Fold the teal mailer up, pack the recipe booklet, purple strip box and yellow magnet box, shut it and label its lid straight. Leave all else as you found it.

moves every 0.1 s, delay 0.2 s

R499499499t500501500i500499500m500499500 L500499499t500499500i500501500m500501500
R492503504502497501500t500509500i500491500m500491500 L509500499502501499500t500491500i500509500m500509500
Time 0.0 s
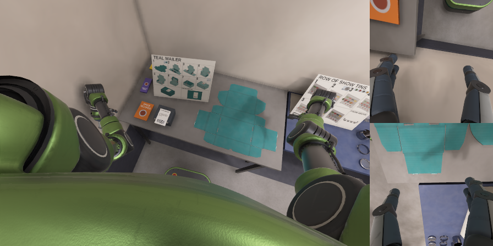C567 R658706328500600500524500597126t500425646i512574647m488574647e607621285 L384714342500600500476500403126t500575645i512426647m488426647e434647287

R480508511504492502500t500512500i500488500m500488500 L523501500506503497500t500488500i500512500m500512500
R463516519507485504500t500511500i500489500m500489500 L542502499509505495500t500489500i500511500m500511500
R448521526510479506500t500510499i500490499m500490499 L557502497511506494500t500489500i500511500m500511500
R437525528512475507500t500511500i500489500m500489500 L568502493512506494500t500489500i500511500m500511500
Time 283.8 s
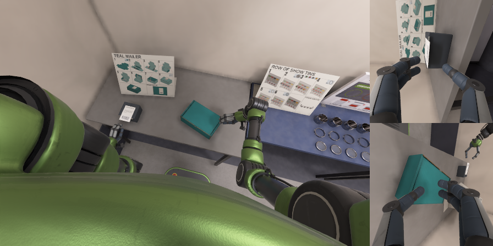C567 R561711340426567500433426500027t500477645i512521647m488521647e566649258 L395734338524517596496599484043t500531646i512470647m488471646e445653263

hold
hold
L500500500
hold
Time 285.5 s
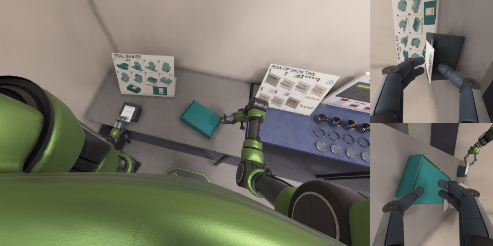C567 R560711340426567500433426500027t500477645i512521647m488521647e566649258 L399734352524517595496598483025t500521645i512479646m488479646e442652266

Lt500497501i500503501m500505500
Lt500495500m500506500
Lt500495500i500504500
Lt500494500i500505500m500506500
Lt500495500i500505500m500506500
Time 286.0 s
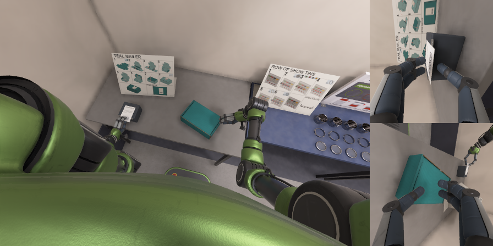C567 R560711340426567500433426500027t500477645i512521647m488521647e566649258 L399734352524517596496598483020t500519646i512481647m488482647e442652266

Lt500495500i500505500m500506500
Lt500494500i500505500m500506500
Lt500495500i500505500m500506500
Lt500494500i500505500m500506500
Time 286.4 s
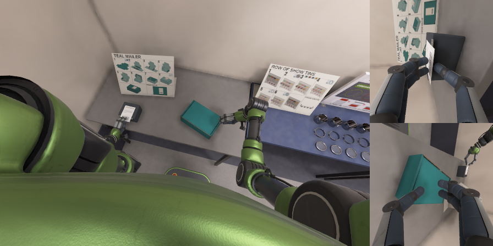C567 R560711340426567500433426500027t500477645i512521647m488521647e566649258 L399734352524517596496598483008t500513646i512486647m488489647e442652266

Li500506500m500502499
Li500506500
Lt500492496i500505497m500509496
Lt500485491i500510494m500515493
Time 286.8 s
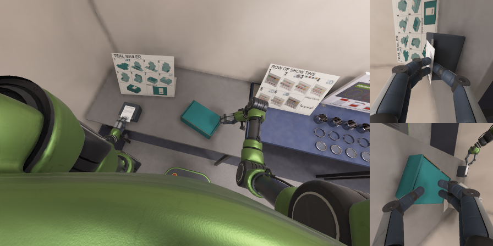C567 R560711341426567500433426500027t500477645i512521647m488521647e566649258 L399734352524517596496598483000t500508646i512492647m488492648e442652266

Lt500479487i500515491m500519491
Lt500481488
Lt500482489m500519491
Lt500482490
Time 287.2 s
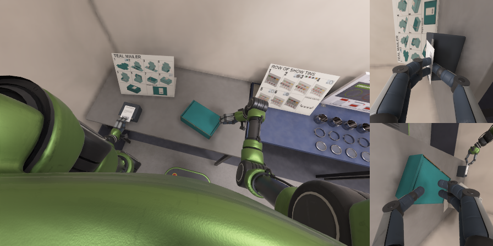C567 R560711340426567500433426500027t500477645i512521647m488521647e566649258 L399734353524517596496599483000t500506645i512493646m488493647e442652266

hold
hold
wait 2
L500496497
L499492496
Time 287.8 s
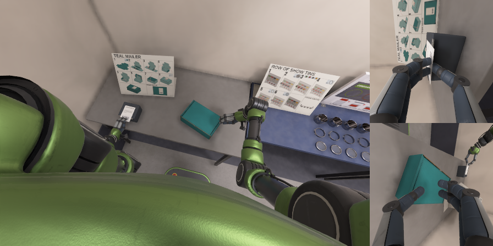C567 R560711340426567500433426500027t500477645i512521647m488521647e566649258 L398734353524517596496599484000t500506644i512493646m488493647e442652266

L499489493
L498486490
L498484488
L497483487
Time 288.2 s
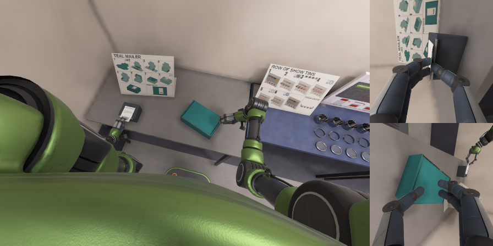C567 R560711340426567500433426500027t500477645i512521647m488521647e566649258 L398731351524517596496598483000t500505644i512493646m488494647e444652265

L497482485
L496480485
L497475485
L497471485
